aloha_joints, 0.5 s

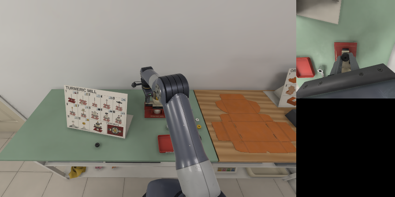R joints -22 64 45 0 71 -91, 639 233 133, 0 0 -100, 92 40 0, 24. Torso joints 573. Base. Camera 22 162 781, 70 7 -71, 11 -99 0
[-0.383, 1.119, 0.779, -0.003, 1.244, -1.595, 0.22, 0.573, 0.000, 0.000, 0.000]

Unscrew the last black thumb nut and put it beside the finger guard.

[-0.383, 1.114, 0.789, 0.006, 1.228, -2.777, 0.10, 0.573, 0.000, 0.000, 0.000]
